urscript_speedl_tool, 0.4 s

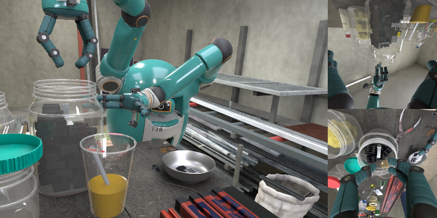R -195 32 534, 11 98 -14, 80 -1 60, 26, tips 0 -22 145, 12 21 147, -12 21 147. L -135 157 643, -49 0 -87, 87 -1 -49, 126, tips 0 101 126, 12 -102 128, -12 -102 128. Camera 300, 1 23 97, 100 -6 0

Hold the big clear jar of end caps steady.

speedl(in_tool([0.000, -0.004, 0.005, -0.06, 0.10, -0.45]), a=5) # right
rq_move(201) # right
set_thumb([0.000, 0.000, 0.000]) # right
set_index([0.000, 0.000, 0.000]) # right
set_middle([0.000, 0.000, 0.000]) # right
speedl(in_tool([-0.001, -0.002, 0.107, 0.00, 0.00, 0.00]), a=5) # left
rq_move(0) # left
set_thumb([0.000, 0.000, 0.000]) # left
set_index([0.000, 0.000, 0.000]) # left
set_middle([0.000, 0.000, 0.000]) # left
